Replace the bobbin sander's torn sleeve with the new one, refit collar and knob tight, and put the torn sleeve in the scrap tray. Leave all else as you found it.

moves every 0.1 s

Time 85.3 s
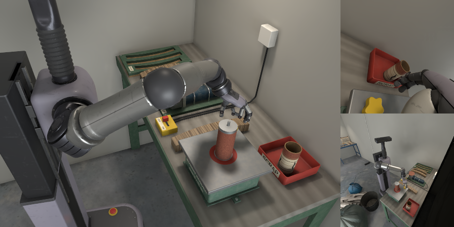C540 R553657428500600500596500470068t512499604i520579605m505579605r492534555e494588373

R498510500
hold
hold
hold
R500500501t501502500i500498500m500499500
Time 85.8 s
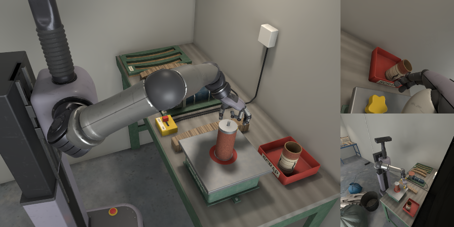C540 R553659428500600499596500471068t512499604i520579605m505579605r492534555e495589373

R500505501t501506500i500494500m500495500
R501512501
R501519501t500506500i500494500m500495500
R501523501t500505500i500495500m500495500
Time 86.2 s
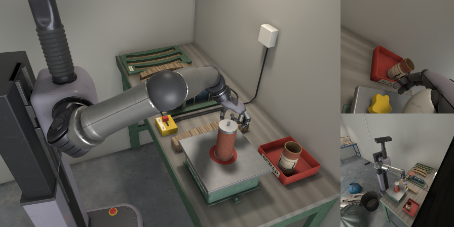C540 R554663428500600499596500471055t513506604i520573605m505574605r492534555e496590373

R500521501i499498500m500498500
R500516501t500509500i499495500m500496499r500500499
R499509500t500503500i500498500m500499500r500500501
Rt500499500i501500500m500499500
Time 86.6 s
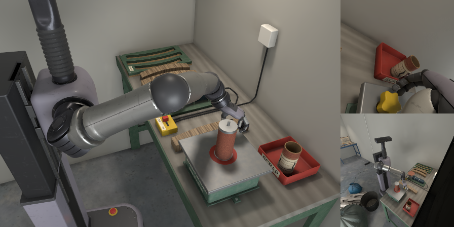C540 R554668428500600499596500471045t513512604i520569605m505570605r492534555e497593375

Ri500502500r500500501
Ri500501500
R499499501t500499500
hold
Rt500505500i500495500m500495500
hold
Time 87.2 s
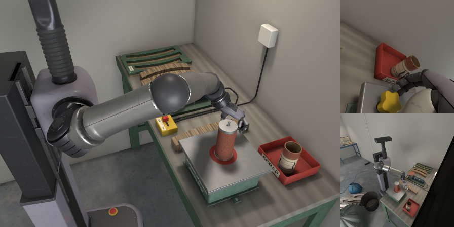C540 R554669428500600499596500471045t513510604i520568605m505568605r492534556e497593375

Rt500505500i500495500m500495500
Rt500504500i500495500m500495500
Rt500504500i500495500m500495500
Rt500504500i500495500m500495500
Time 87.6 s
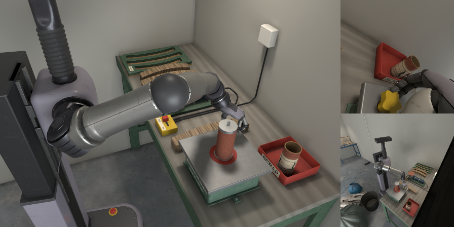C540 R554669428500600499596500471035t513514605i520562605m505562605r492534556e497593375

Rt500499500i500501500m500495500
Rt500504500i500499500m500499500
Rt501511498i499496499m500497498r500500498
Rt501517497i499492499m500495498
R499496501t500512498i499494499m500495498r500500497
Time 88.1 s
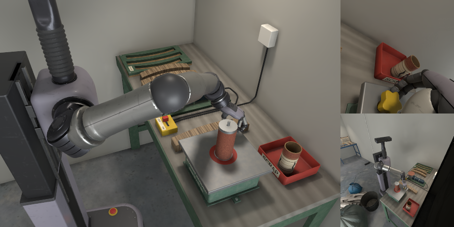C540 R554669428500600499596500471033t513516604i520562605m505562605r492534554e497593375

R499488501t500512498i499493499m500493499
R499475501500496500500r500500498
R499461500500490500500r500500498
R499449500500484500500t501513498m500493498r500500498
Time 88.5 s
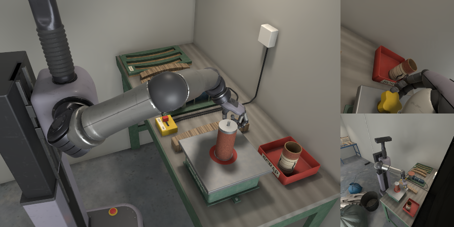C540 R554662428500600499597500475033t513516604i520561605m505561606r492534552e496591373

R499440500500480500500i500493499r500500498
R498437499500478500500t501514497r500500498
R497438498500477500500r500500498
R496442494500476500500t501516496i499492498m500492497r500501498
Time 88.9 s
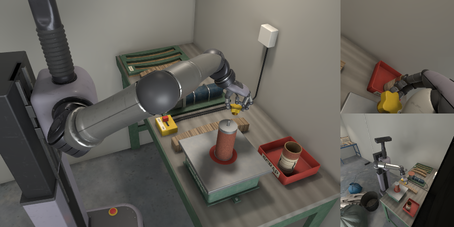C540 R554643428500600500600500498033t513516604i520561606m505561605r492534549e491585364

R494448488500476500500t502517496
R491455481500476500500r500501499
R487464473500477500500r500501499
R484475465500477500500
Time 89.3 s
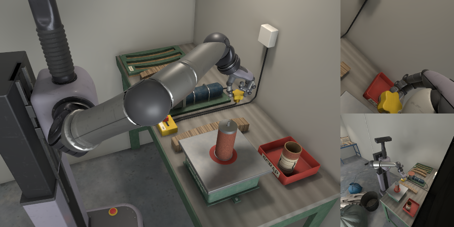C540 R551627423500600500597500525032t513516604i520561605m505561605r492535548e486585354

R481485457500477500500
R480496455500478500500
R481503460500481500500
R486509470500484500500
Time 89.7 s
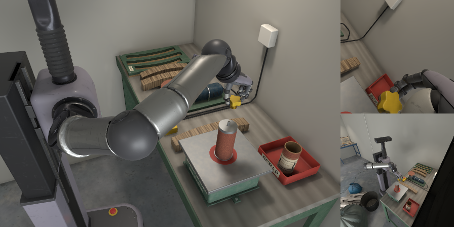C540 R545625408500600500588500548032t513516604i520561605m505561605r492536547e480591337

R491514482500488500500
R495516492499492500500
R498516497
R499512500
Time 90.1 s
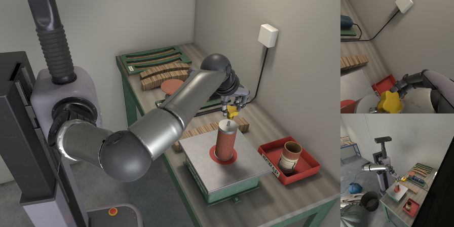C540 R543629403501600500582500558032t513516604i520561605m505561605r492536547e478596331

R499507501500500501500
R499502501
hold
hold
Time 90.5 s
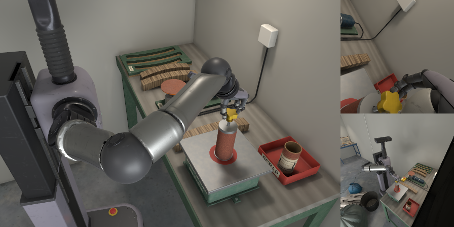C540 R543631403500600500582500558032t513516604i520561605m505561605r492536547e478596331

R499500501
R499502501
R499504501
R500505501
R500505501
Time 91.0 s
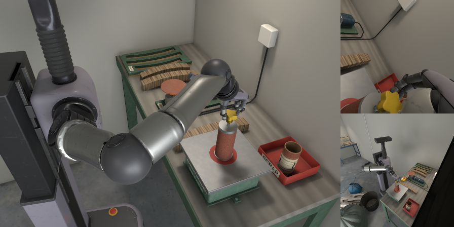C540 R543632403500600500582500558032t513516604i520561605m505561605r492536547e478597331

R499505501
R499505501
R499505501
R499506501
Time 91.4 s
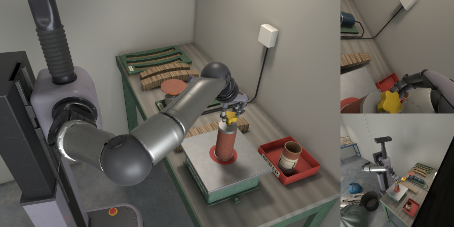C540 R543634403500600500582500558032t513516604i520561605m505561605r492536547e478597331

R499506501
hold
R500502501
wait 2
R500499501
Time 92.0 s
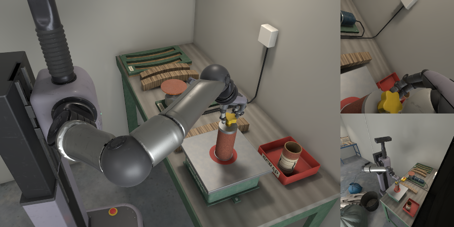C540 R543635403500600500582500558032t513516604i520560605m505561605r492536547e479598330

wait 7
R500501501
R499502501500503500500
R500502501500513499500t501515497i499493499m500494499r500501499
R500502501500526500500
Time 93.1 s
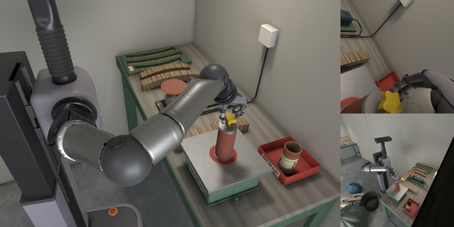C540 R543635403500600500586500552032t513516604i520560605m505561605r492536547e478597331

R500502501499544500500
R500502501499558501500t502514497
R500502501499568500500t503513498i499494499
R500502500500573499500
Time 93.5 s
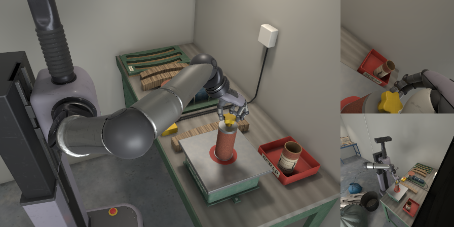C540 R543636403499600500600501492033t512516604i520561605m505561605r492537546e479589339

R500503500499574499500t503512498m500494499
R499502500499571499500
R499502500499551499500i499495499
R499502501499529499500
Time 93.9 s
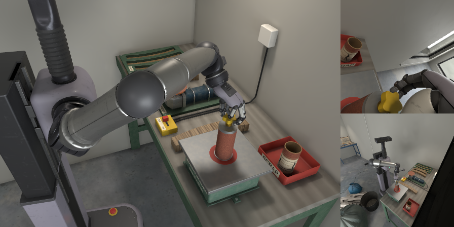C540 R543636403500600500570500429033t513516604i520561605m506561605r492537546e484580356

hold
hold
hold
hold
R497500503t501506499i499497499m500497499
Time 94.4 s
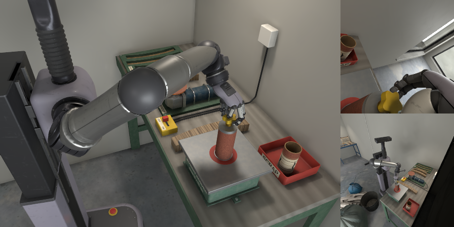C540 R543636403501600500566499425033t513516604i520561605m506561605r492537546e485580359

R493498505t500499500i500499500m500499500
R483498501500497501500t500498500i500501500m500501500
R474498496500493501500t500496500i500502500m500502500
R467499497500491501500t500495500i499501500m500502500
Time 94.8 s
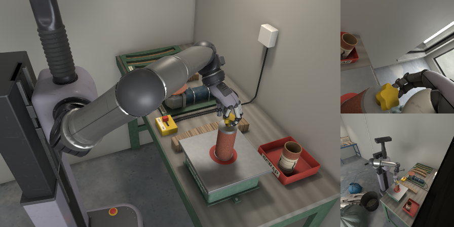C540 R539635402500600500569500427041t513514604i522571606m506564606r492537546e483579357

R467499503500490500500i499499499m500504499r500499502
R476499514500490500500i498495500r500499504
R487499524500489500500i499493500m500502500r500499504
R501499531500489500500i500493500r500499505
